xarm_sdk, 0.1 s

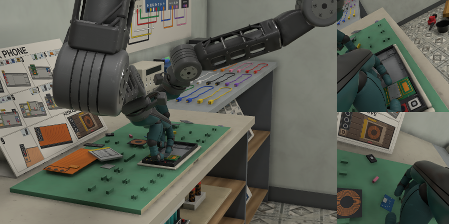R 216 -225 32, 2 5 -100, 85 -52 0, 19, tips 16 23 106, 17 70 107, 6 43 74, -10 40 66. L 117 -57 18, -17 1 -99, 0 100 1, 17, tips 17 -24 107, 18 -68 108, 7 -45 64, -11 -42 57. Base. Camera -336 1023 419, 37 -90 -24, -93 -38 -1
right.set_servo_cartesian([216.0, -224.8, 32.1, -179.8, -3.1, 58.5])
right.set_gripper_position(172)
right.move_thumb(16.3, 22.6, 106.3)
right.move_index(17.0, 70.5, 107.3)
right.move_middle(6.2, 43.5, 74.3)
right.move_ring(-9.5, 40.1, 65.7)
left.set_servo_cartesian([116.8, -57.3, 17.5, 179.2, -9.9, -179.6])
left.set_gripper_position(150)
left.move_thumb(17.2, -24.4, 107.2)
left.move_index(17.7, -67.7, 107.8)
left.move_middle(6.6, -44.9, 64.1)
left.move_ring(-10.6, -42.5, 57.3)
base.move(0.0, 0.0, 0.0)

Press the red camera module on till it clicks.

right.set_servo_cartesian([216.3, -224.9, 32.1, -179.8, -3.2, 58.6])
right.move_thumb(16.4, 23.2, 106.1)
right.move_index(16.8, 69.9, 107.2)
right.move_middle(5.7, 43.4, 74.2)
right.move_ring(-9.5, 40.1, 65.8)
left.set_servo_cartesian([116.9, -57.5, 17.6, 179.3, -9.9, -179.6])
left.set_gripper_position(16)
left.move_thumb(17.4, -27.4, 106.0)
left.move_index(18.1, -63.6, 106.3)
left.move_middle(6.6, -44.9, 64.0)
left.move_ring(-10.7, -42.5, 57.2)
base.move(0.0, -0.1, 0.0)
